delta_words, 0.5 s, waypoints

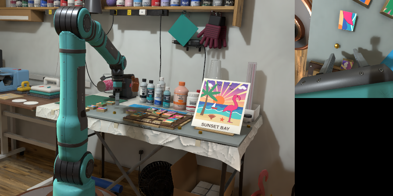R -154 360 1696, 2 100 0, -11 0 99, 58. Camera 440, 1 19 98, 100 -5 0

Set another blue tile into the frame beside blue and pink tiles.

R left 89 down 19 away 20 cw 23 tipleft 1
